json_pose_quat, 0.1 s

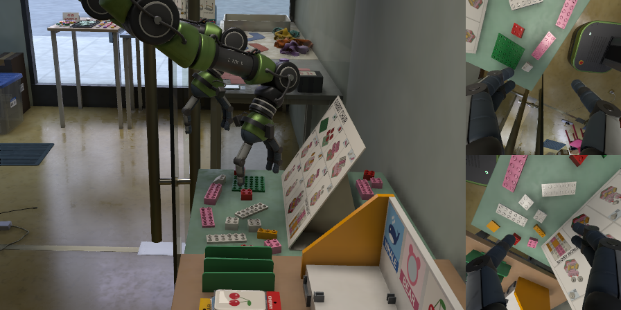R 601 -238 914, 3 1 -100, 95 32 4, 91, tips 0 -55 146, 12 53 147, -12 53 147. L 567 -1 962, 0 0 -100, -100 0 0, 91, tips 0 55 146, 12 -53 147, -12 -53 147. Base. Camera 41 -1287 1436, 39 84 -37, 91 -42 2
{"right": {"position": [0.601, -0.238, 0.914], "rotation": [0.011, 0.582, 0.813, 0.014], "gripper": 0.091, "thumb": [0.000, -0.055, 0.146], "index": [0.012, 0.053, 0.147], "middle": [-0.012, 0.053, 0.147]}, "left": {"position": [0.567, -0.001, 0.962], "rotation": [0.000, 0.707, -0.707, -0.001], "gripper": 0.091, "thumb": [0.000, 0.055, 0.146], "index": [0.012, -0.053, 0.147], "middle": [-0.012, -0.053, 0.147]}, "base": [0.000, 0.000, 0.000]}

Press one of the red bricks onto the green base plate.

{"right": {"position": [0.596, -0.256, 0.884], "rotation": [0.025, 0.420, 0.907, 0.020], "gripper": 0.071, "thumb": [0.000, -0.044, 0.146], "index": [0.012, 0.042, 0.147], "middle": [-0.012, 0.042, 0.147]}, "left": {"gripper": 0.073, "thumb": [0.000, 0.044, 0.146], "index": [0.012, -0.042, 0.147], "middle": [-0.012, -0.042, 0.147]}}
